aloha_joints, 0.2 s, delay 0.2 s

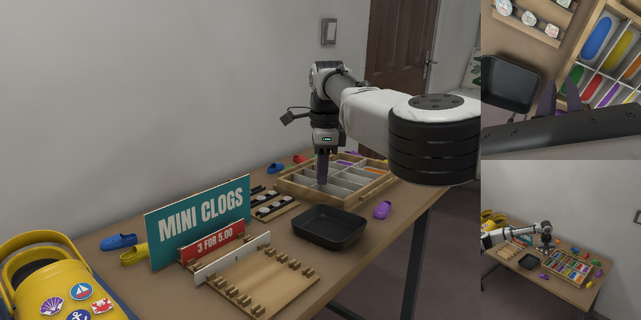R joints -16 83 83 82 -81 -95 -82, 775 -249 78, 1 0 -100, 28 -96 0, 16. Torso joints 631. Base. Camera 632 492 385, 40 -85 -33, -91 -41 -3
[-0.275, 1.445, 1.451, 1.435, -1.422, -1.665, -1.429, 0.15, 0.631, 0.000, 0.000, 0.000]

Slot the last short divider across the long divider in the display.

[-0.450, 1.444, 1.447, 1.444, -1.422, -1.679, -1.609, 0.15, 0.628, 0.000, 0.000, 0.000]
